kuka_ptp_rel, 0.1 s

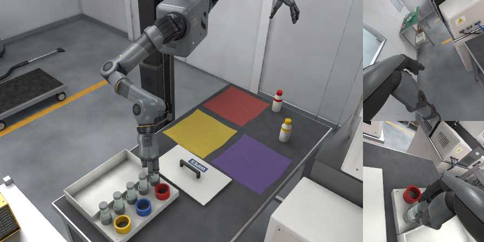R joints -43 44 43 110 39 -65 41, 246 -715 116, 2 2 -100, 49 -87 -1, 21, tips 17 27 123, 25 65 125, 6 64 125, -14 43 56. L joints 57 114 -38 141 89 -63 57, 478 267 360, -1 -1 -100, -100 0 1, 96, tips 17 13 122, 29 -106 123, 6 -107 125, -18 -107 121. Torso joints 690. Base. Camera 700 -1469 1039, -32 71 -63, 91 41 0

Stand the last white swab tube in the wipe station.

R: PTP_REL {A1 0.11, A2 -0.11, A3 -0.27, A4 -0.20, A5 -0.21, A6 0.25, A7 0.00}
R: GRIP(6.2)
L: PTP_REL {A1 0.00, A2 -0.05, A3 0.01, A4 -0.01, A5 -0.02, A6 -0.04, A7 0.02}
